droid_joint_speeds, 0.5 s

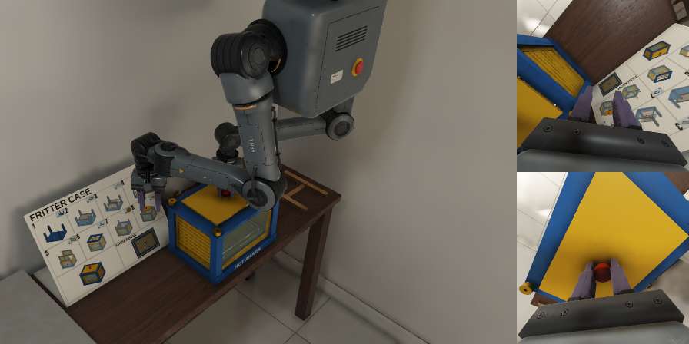R joints -3 3 -59 97 -6 -94 110, 218 78 230, -1 0 -100, 70 71 0, 29. L joints -19 -7 16 114 -12 -95 -56, 309 310 248, 0 0 -100, 77 64 0, 38. Torso joints 776. Base. Camera -642 1021 1195, 51 -65 -57, -75 -65 7

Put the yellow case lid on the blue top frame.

[0.01, 0.00, -0.01, -0.06, 0.01, 0.06, 0.00, 0.47, 0.00, 0.00, 0.00, 0.00, 0.00, 0.00, 0.00, 0.60, 0.000, 0.000, 0.000, 0.000]
